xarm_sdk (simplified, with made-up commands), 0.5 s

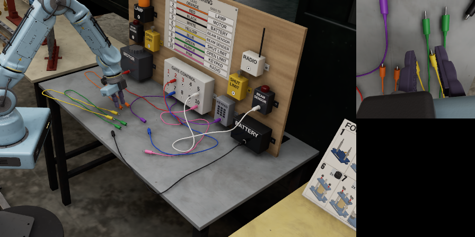R 489 179 94, 27 -20 -94, -59 -80 0, 24. Base. Camera 623 -1336 1004, 6 84 -55, 100 -4 5
arm.set_servo_cartesian([489.5, 179.1, 94.2, 179.7, -19.5, -36.4])
arm.set_gripper_position(287)
base.move(0.0, 0.0, 0.0)

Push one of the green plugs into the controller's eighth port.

arm.set_servo_cartesian([481.6, 169.1, 78.9, 179.5, -19.1, -38.6])
